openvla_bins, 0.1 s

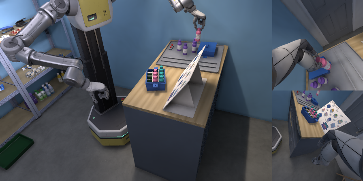R -200 51 1126, 10 78 62, 93 -30 23, 31, tips 13 18 134, 16 83 135, 7 47 80, -11 44 71. L 489 -481 1510, 11 77 62, -95 -10 29, 7, tips 16 -35 134, 17 -67 135, 7 -48 68, -11 -46 60. Base. Camera 1700, -11 -78 -62

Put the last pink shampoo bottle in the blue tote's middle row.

128 128 128 128 128 128 76 128 128 128 128 128 128 128 128 128 128 128 128 121 139 113 128 132 132 0 128 128 128 128 128 128 128 128 128 128 128 128 128 128 128
